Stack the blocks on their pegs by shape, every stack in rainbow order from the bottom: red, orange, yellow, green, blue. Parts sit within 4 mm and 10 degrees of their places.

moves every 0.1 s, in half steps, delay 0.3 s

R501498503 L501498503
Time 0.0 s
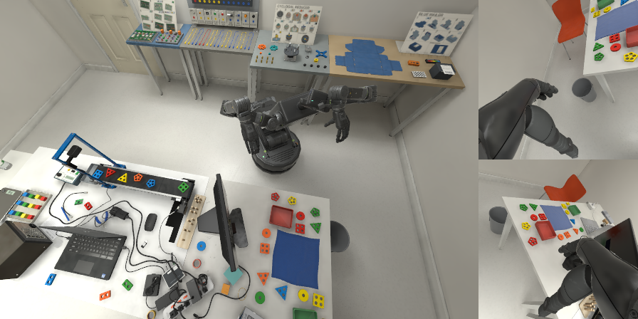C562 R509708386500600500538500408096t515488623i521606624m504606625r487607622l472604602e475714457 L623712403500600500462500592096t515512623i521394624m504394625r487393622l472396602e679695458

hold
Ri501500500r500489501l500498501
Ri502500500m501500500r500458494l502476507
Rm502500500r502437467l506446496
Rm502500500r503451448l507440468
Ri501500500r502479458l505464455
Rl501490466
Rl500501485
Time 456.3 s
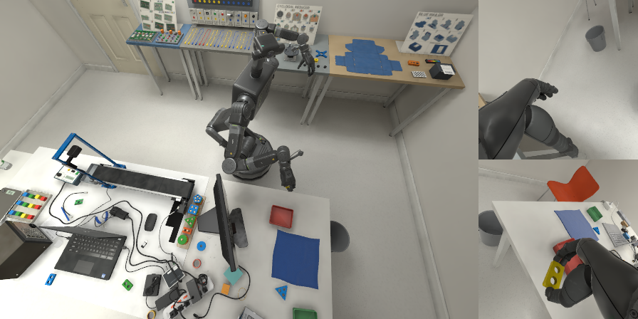C562 R557757347499600500533500406047t515515624i524578625m506578625r490543556l478542551e475738368 L615737571500600500439500579096t515512623i521394624m504394625r487393622l472396602e530682618

B445484500
B441482500
B439481500
B436480500
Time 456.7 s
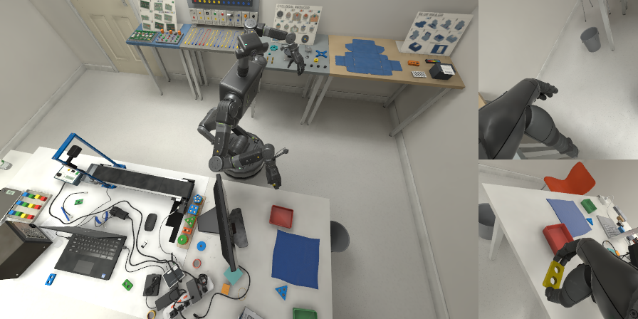C562 R535757351499600500533500406047t515515624i524578625m506578625r490543556l478542551e453738372 L593737574500600500439500579096t515512623i521394624m504394625r487393622l472396602e508682622

B436480500
B435480500
R501500498 B436480500
B438481500
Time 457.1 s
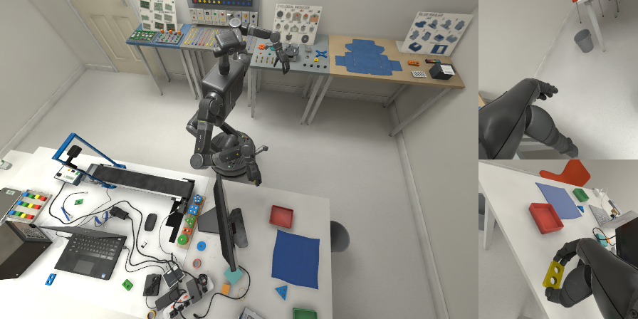C562 R507757356500600500533500406047t515515624i524578625m506578625r490543556l478542551e425738377 L565736580500600500439500579096t515512623i521394624m504394625r487393622l472396602e480682627

B440482500
B445483500
B449484500
B455486500
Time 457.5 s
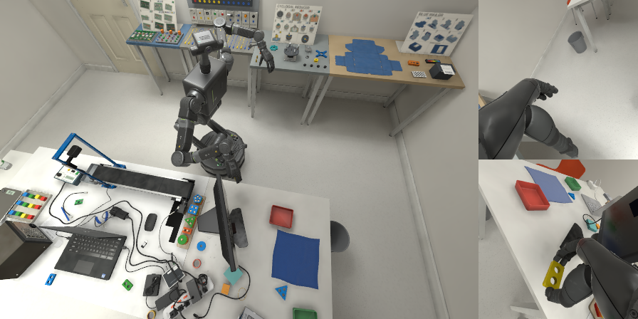C562 R479757361500600500533500406047t515515624i524578625m506578625r490543556l478542551e397738382 L536736585501600500438501579096t515512623i521394624m504394625r487393622l472396602e452682632

B462489500
B468490500
B475492500
B483495500
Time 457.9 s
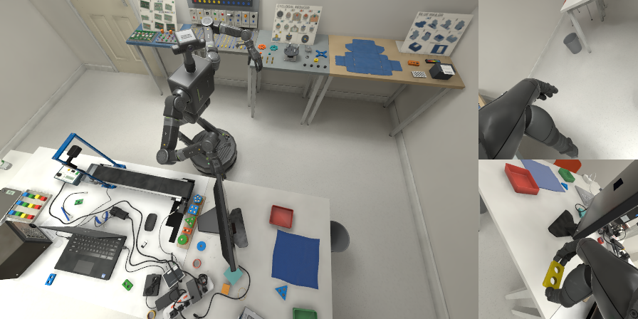C562 R458757364500600500533500406047t515515624i524578625m506578625r490543556l478542551e377738385 L516736588501600500438501579096t515512623i521394624m504394625r487393622l472396602e432682635

B491498500
B497497500
B500490500
B501479500
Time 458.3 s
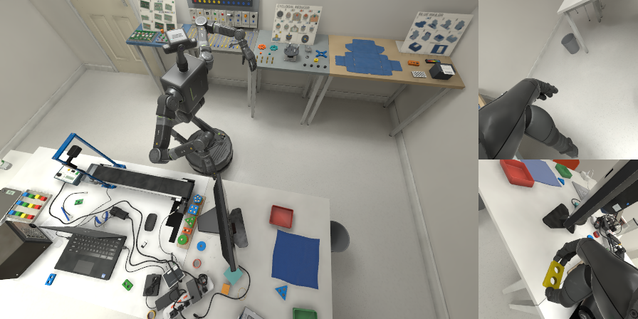C562 R450757366500600500533500406047t515515624i524578625m506578625r490543556l478542551e369738387 L508736589501600500438501579096t515512623i521394624m504394625r487393622l472396602e424682637

B501467500
B501458500
B500449500
B500443500
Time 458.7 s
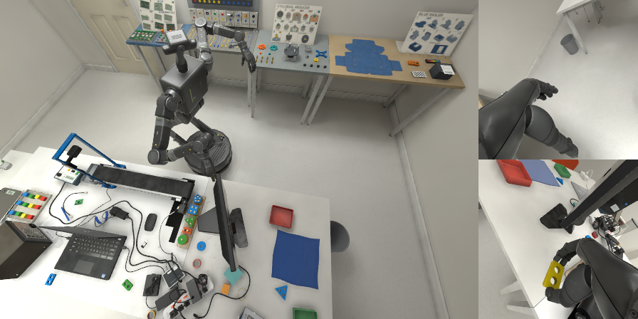C562 R447757359499600499533500406047t515515624i524578625m506578625r490543556l478542551e365738379 L505737583500600499438501579096t515512623i521394624m504394625r487393622l472396602e420682629

B501438501
B501435501
B501434500
B501435500
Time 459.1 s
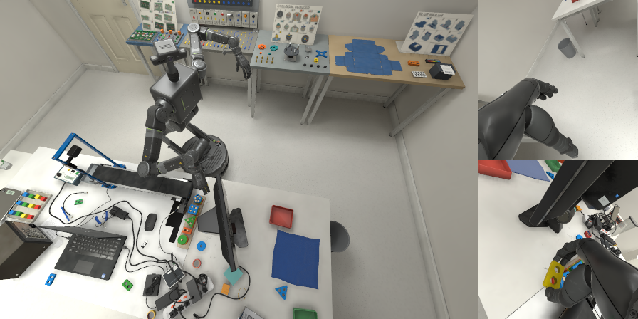C562 R435757334500600500533500406047t515515624i524578625m506578625r490543556l478542551e354738358 L492737558500600500438501579096t515512623i521394624m504394625r487393622l472396602e409682608

B501438500
B500443500
B500450500
B500458500
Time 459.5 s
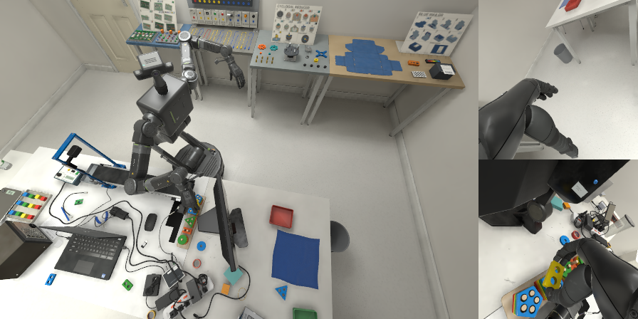C562 R424757312500600500533500406047t515515624i524578625m506578625r490543556l478542551e342738333 L481736536500600500438500579096t515512623i521394624m504394625r487393622l472396602e397682583

B500468500
B500478500
B500490500
hold
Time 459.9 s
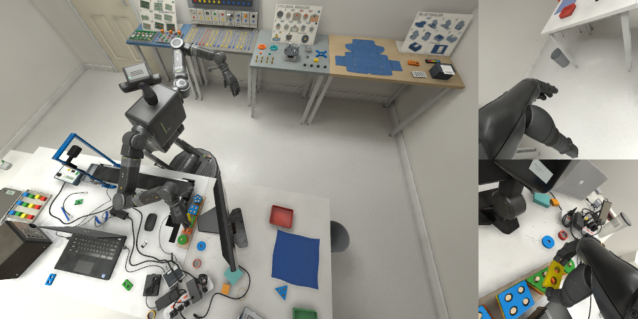C562 R415757295500600500533500406047t515515624i524578625m506578625r490543556l478542551e334738316 L473736519501600500438500579096t515512623i521394624m504394625r487393622l472396602e388683566

hold
hold
hold
hold
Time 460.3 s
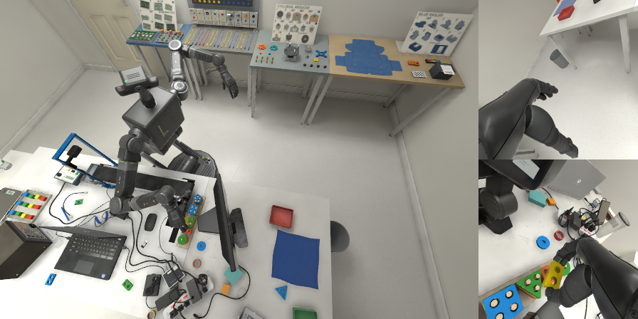C562 R415757294500600500533500406047t515515624i524578625m506578625r490543556l478542551e333738314 L472737518500600500438501579096t515512623i521394624m504394625r487393622l472396602e387683564

hold
hold
hold
R500504494500492500500
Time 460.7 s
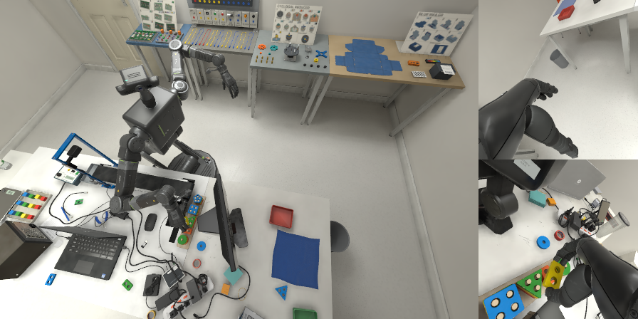C562 R414757293500600500533500406047t515515624i524578625m506578625r490543556l478542551e333738314 L472736517500600500438500579096t515512623i521394624m504394625r487393622l472396602e387682564

R498508489500482500500
R495512485500472500500
R495512485501464498500
R497512486501460498500
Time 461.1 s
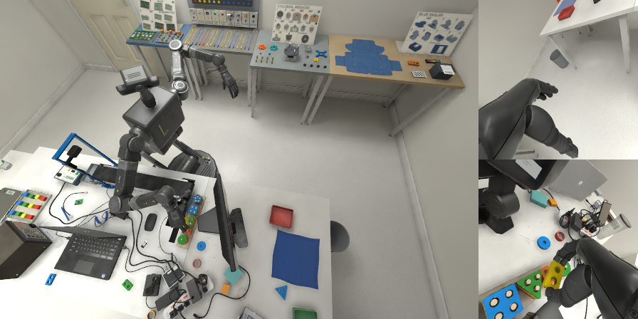C562 R414758292500600500539500408047t515515624i524578625m506578625r490543556l478542551e330737314 L472737517500600500438500579096t515512623i521394624m504394625r487393622l472396602e387682564

R499512487500462500500t500516498i499492499
R498512489500462500500
R498512489500462500500
R497512490500462500500
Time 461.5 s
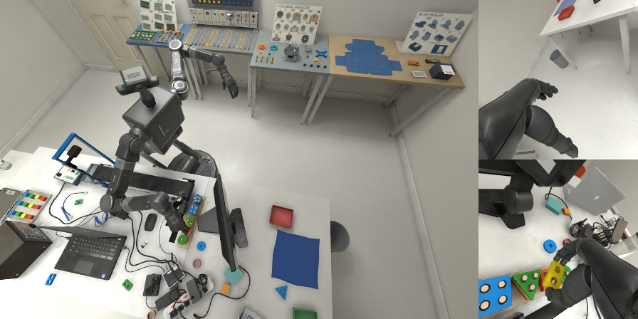C562 R413761289500600500563500422047t515515624i524578625m506578625r490543556l478542551e321732315 L472736517500600500438500579096t515512623i521394624m504394625r487393622l472396602e387682564

R498512489500462500500
R500514489500462500500
R500514489500462500500
R498514489500464500500
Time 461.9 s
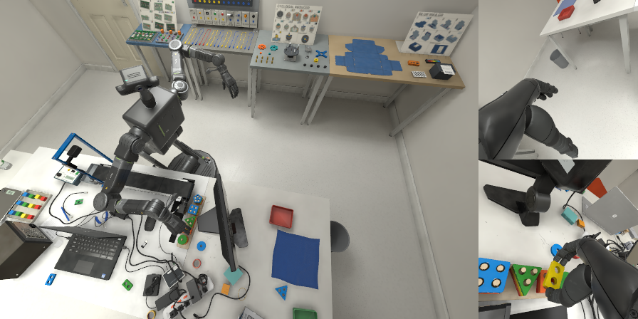C562 R412763287500600500582500443048t514515624i524578625m506578625r490543556l478542551e316729315 L472736517500600500438500579096t515512623i521394624m504394625r487393622l472396602e387682564

R498512489501468498500
R499512491500476500500
R498512493500484500500
R500506496500492500500
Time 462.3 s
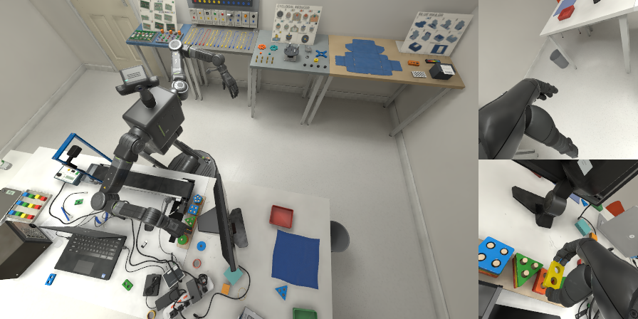C562 R412766285500600500594500467048t514515624i524578625m506578625r490543556l478542551e315728315 L472736517500600500438500579096t515512623i521394624m504394625r487393622l472396602e387682564

hold
hold
hold
R502502501
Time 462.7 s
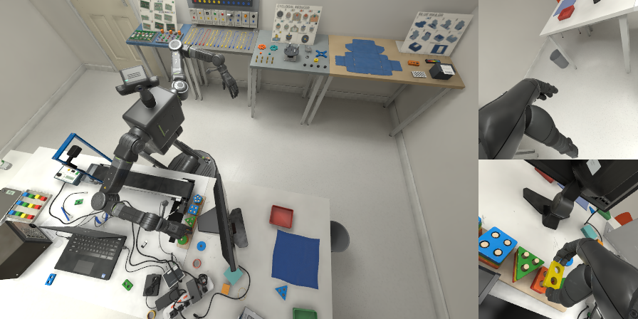C562 R411768284500600500597500474048t514515624i524578625m506578625r490543556l478542551e315728315 L472736517500600500438500579096t515512623i521394624m504394625r487393622l472396602e387682564

R504504501
R504508501501500503500t502516498i499492499
R503510499
R501510498
R501510498
R503510499
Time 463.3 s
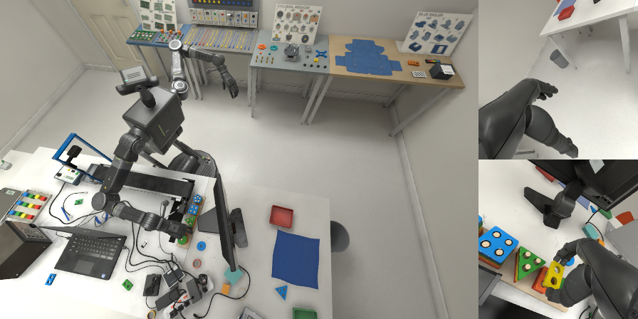C562 R411769284499600500597501474048t514515624i524578625m506578625r490543556l478542551e316729315 L472736517500600500438500579096t515512623i521394624m504394625r487393622l472396602e387682564

R502510501
R502510501
R503510499
R503510499
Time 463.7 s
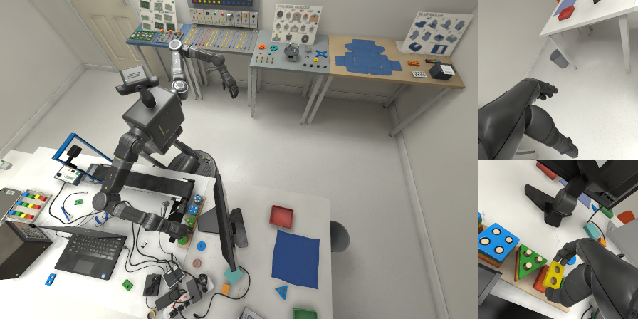C562 R411772284499600500597501474048t515515624i524578625m506578625r490543556l478542551e316730316 L472736517500600500438500579096t515512623i521394624m504394625r487393622l472396602e387682564

R502510501
R500510500
R501510498
R503510499
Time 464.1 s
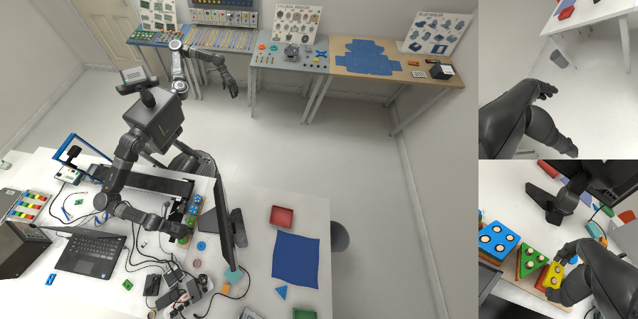C562 R411774285499600500597501474048t515515624i524578625m506578625r490543556l478542551e316731316 L472736517500600500438500579096t515512623i521394624m504394625r487393622l472396602e387682564

R503510499
R503510499
R500508500
R500506500
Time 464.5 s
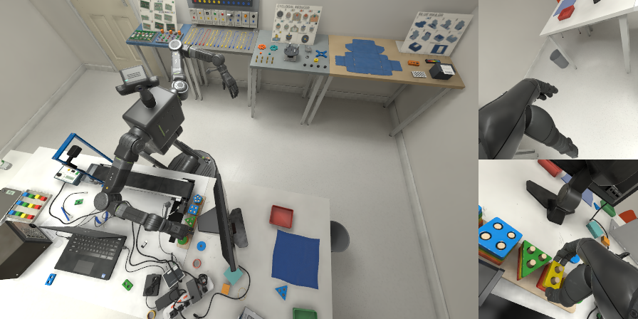C562 R411776284499600500597501474048t515515624i524578625m506578625r490543556l478542551e316732317 L472736517500600500438500579096t515512623i521394624m504394625r487393622l472396602e387682564

R503502499
R503500499
hold
Rt501512498i499494499m500494498
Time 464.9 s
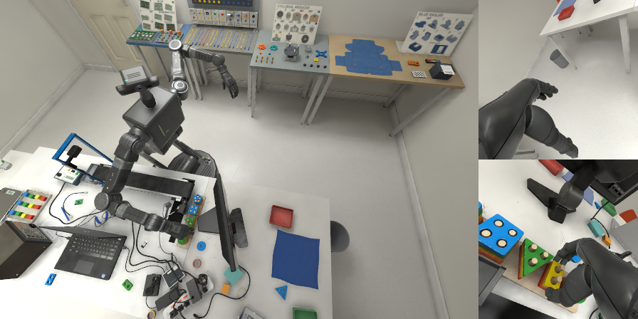C562 R411778284499600500597501474048t515515624i524578625m506578625r490543556l478542551e316733317 L472736517500600500438500579096t515512623i521394624m504394625r487393622l472396602e387682564

Rt500504500i500498500m500498500
Rt500499500i500501500m500501500
Rt500499500m500501500
Rt500499500i500502500m500502500
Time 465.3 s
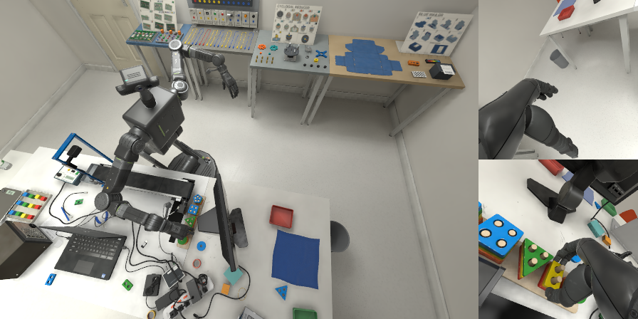C562 R411778284499600500597501474048t515515624i523578625m506578625r490543556l478542551e316732317 L472736517500600500438500579096t515512623i521394624m504394625r487393622l472396602e387682564

Rt500498500i500503500m500502500
R503496499t500497500i500503500m500503500
R503484499t500498500r500499502l500499501
R501470498r500497503l500500503
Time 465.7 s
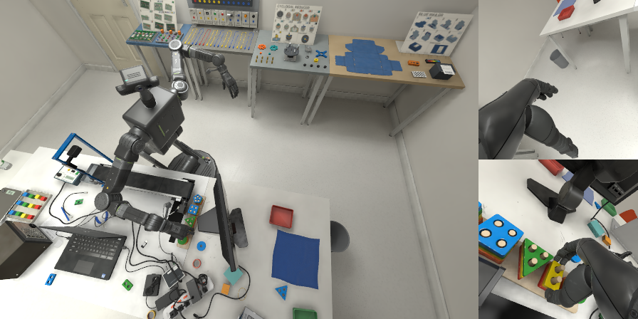C562 R411778284499600500597501474053t514512624i524580625m506580625r490543556l478542551e316732317 L472736517500600500438500579096t515512623i521394624m504394625r487393622l472396602e387682564

R489450489500504500500r500498506l500499503
R476440478500512500500t501501500r500499504l501497504
R459448461500522500500r500500503l501498504
R445464447500532500500r500500502l501499503
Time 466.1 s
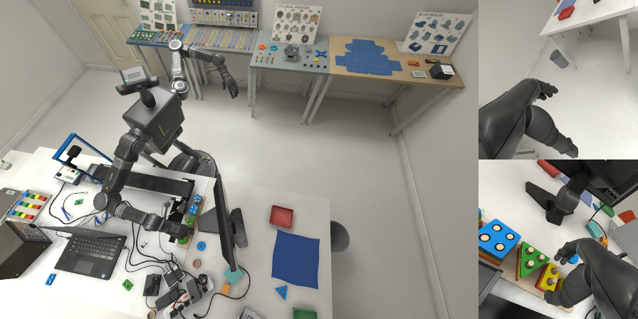C562 R410771283499600500596501473057t514511624i524582625m506582625r490540560l478541554e315729316 L472736517500600500438500579096t515512623i521394624m504394625r487393622l472396602e387682564

R440476443500538500500r500500502
R445482447500538500500r500500502l500500502
R448486450501538503500r500500502
R453490454501538503500r500500502
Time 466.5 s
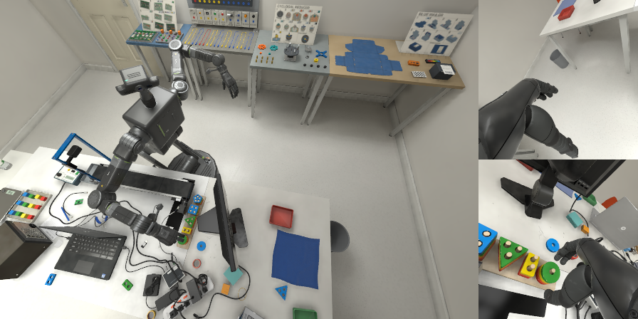C562 R398762272501600500586500450056t515511624i524582625m506582625r490540564l479539558e310728318 L472736517500600500438500579096t515512623i521394624m504394625r487393622l472396602e387682564

R454492457499538502500
R456496458499536502500
R456498458499538502500
R457498460499538502500
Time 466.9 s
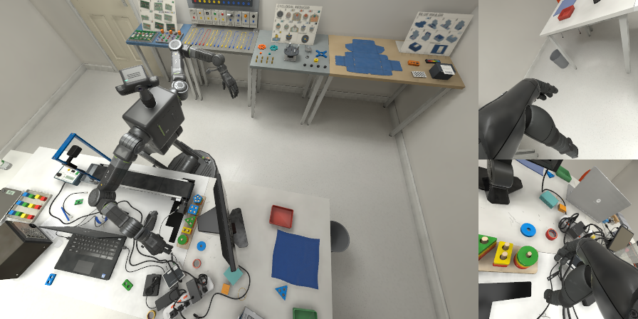C562 R389760264500600501572500430056t515511624i524582625m506582625r490540566l478539559e307731321 L472736517500600500438500579096t515512623i521394624m504394625r487393622l472396602e387682564

R459498461500538500500
R459500461500538500500
R461502462499536502500
R461502462499536502500
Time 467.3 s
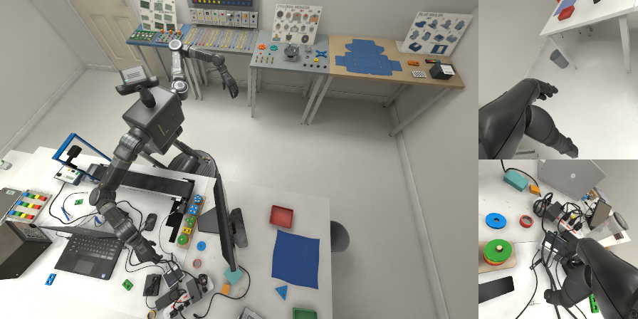C562 R379760255500600501550501413056t515511624i524582625m506582625r490540566l478539559e307732322 L472736517500600500438500579096t515512623i521394624m504394625r487393622l472396602e387682564

R461504462499538502500
R461506462499538502500
R459508461499536502500
R459508461497536501500
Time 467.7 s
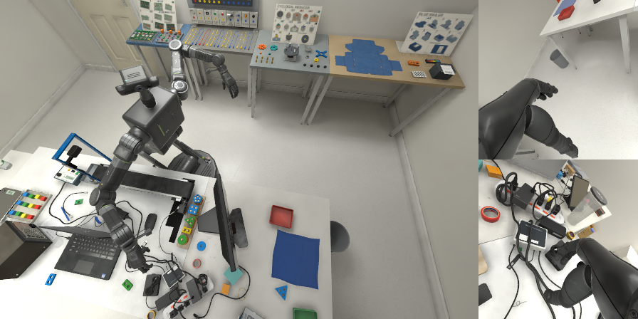C562 R370760247500600501524501403056t515511624i524582625m506582625r490540566l478539559e308731321 L472736517500600500438500579096t515512623i521394624m504394625r487393622l472396602e387682564

R457510460497538501500
R457512460500538500500e506484489
R456514458500538500500
R454516457499538502500
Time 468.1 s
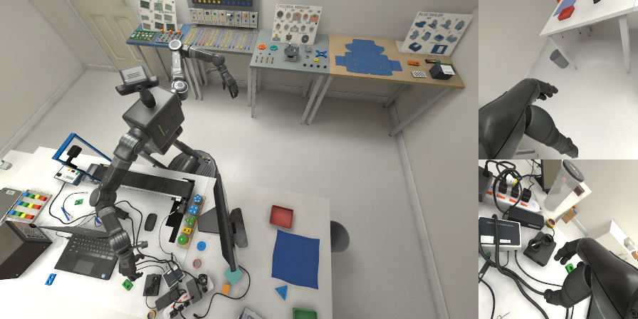C562 R361763238500600500496500400056t515511624i524582625m506582625r490540566l478539559e309730319 L472736517500600500438500579096t515512623i521394624m504394625r487393622l472396602e387682564

R453520454499536502500
R452524452499536502500
R449528453500534500500
R449528453498532499500
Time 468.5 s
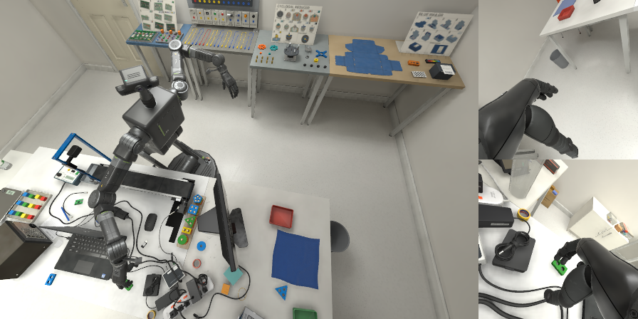C562 R350766229500600501468501405056t515511624i524582625m506582625r490540566l478539559e312726316 L472736517500600500438500579096t515512623i521394624m504394625r487393622l472396602e387683564

R459526463497524501500
R472522472499516502500
R487512484
R498502495
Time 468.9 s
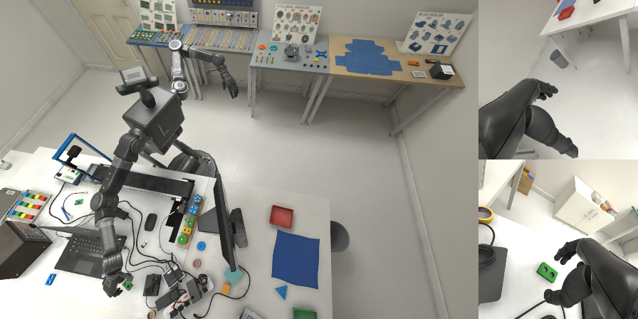C562 R340773219500600500448501415056t515511624i524582625m506582625r490540566l478539559e319725312 L472736517500600500438500579096t515512623i521394624m504394625r487393622l472396602e387683564

hold
hold
hold
hold
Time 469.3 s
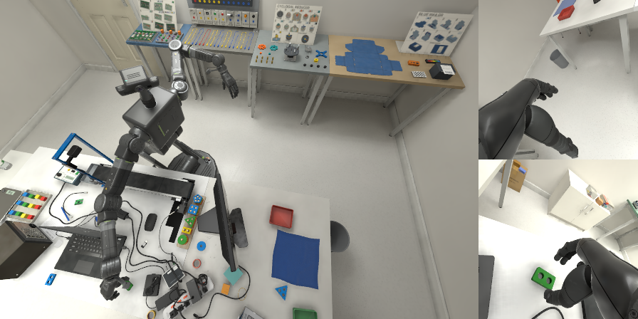C562 R338774217500600501445500416056t515511624i524582625m506582625r490540566l478539559e322725312 L472736517500600500438500579096t515512623i521394624m504394625r487393622l472396602e387683564

R504496501
hold
R504496501
hold
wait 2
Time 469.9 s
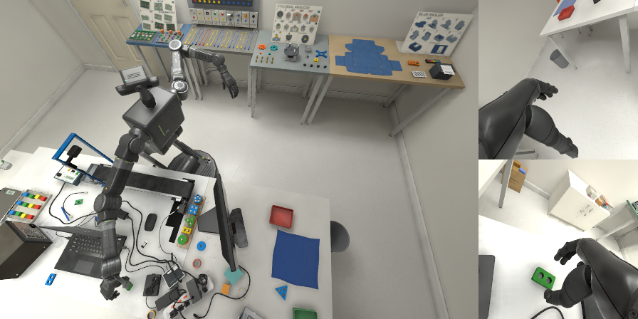C562 R338774217500600500445500416056t515511624i524582625m506582625r490540566l478539559e322725312 L472736517500600500438500579096t515512623i521394624m504394625r487393622l472396602e387683564

R501514498498502499500t500505500i500495500m500495500
R501530498
R502540501t500501500i500499500m500499500
R502538501t500506499i500498499m500497499r500500499
R503530499t500501500i500499500m500498500r500500501
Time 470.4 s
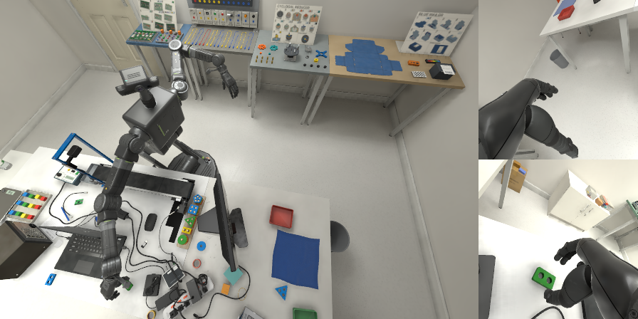C562 R338776217500600500445500417051t515514624i524580625m506580625r490540566l478539559e322727312 L472736517500600500438500579096t515512623i521394624m504394625r487393622l472396602e387683564

R503522499t500503500i500498500r500501500
R502512501t500499500r500500501
R502508501
hold
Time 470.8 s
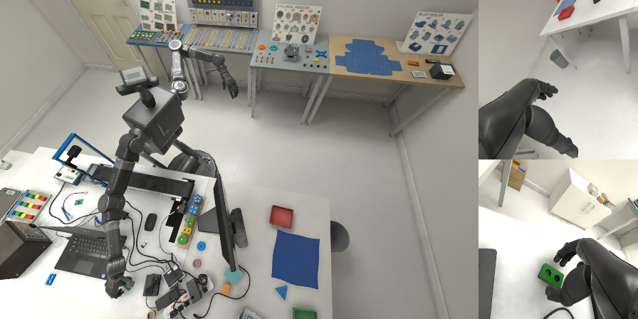C562 R338784217500600500445500417044t515517624i524577625m506577625r490540566l478539559e325730312 L472736517500600500438500579096t515512623i521394624m504394625r487393622l472396602e387683564

hold
hold
Rt500505500i500495500m500494500
Rt500511500i500489500m500489500
